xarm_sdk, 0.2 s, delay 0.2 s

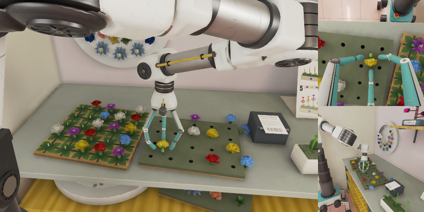R 427 -289 40, -9 0 -100, 48 88 -4, 53, tips 0 -33 200, 29 16 199, -28 16 199. Base. Camera -250 -329 604, 85 7 -52, 9 -100 1
arm.set_servo_cartesian([426.9, -288.8, 40.4, -177.5, -4.2, 151.2])
arm.set_gripper_position(257)
arm.move_thumb(0.0, -32.8, 199.5)
arm.move_index(28.6, 16.5, 199.4)
arm.move_middle(-28.3, 16.4, 199.4)
base.move(0.0, 0.0, 0.0)

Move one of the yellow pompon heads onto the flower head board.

arm.set_servo_cartesian([427.0, -289.0, 40.3, -177.5, -4.2, 151.2])
arm.set_gripper_position(203)
arm.move_thumb(0.0, -28.2, 199.3)
arm.move_index(23.0, 13.1, 199.0)
arm.move_middle(-22.6, 13.2, 199.0)
base.move(0.0, 0.1, 0.0)
